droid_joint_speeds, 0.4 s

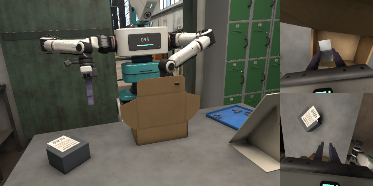R joints 118 82 -121 129 -101 74 -41, 399 -345 182, 27 0 -96, -96 2 -27, 22. L joints 91 10 -112 82 -85 69 -94, 464 15 74, -1 0 -100, 25 -97 -1, 48. Torso joints 394. Base. Camera 1277 -293 460, -94 20 -28, 23 97 -6

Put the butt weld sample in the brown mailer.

[0.00, 0.00, 0.00, 0.00, 0.00, 0.00, 0.00, 0.83, -0.23, -0.08, -0.11, -0.19, -0.14, -0.17, -0.03, 0.70, 0.000, 0.000, 0.000, 0.000]
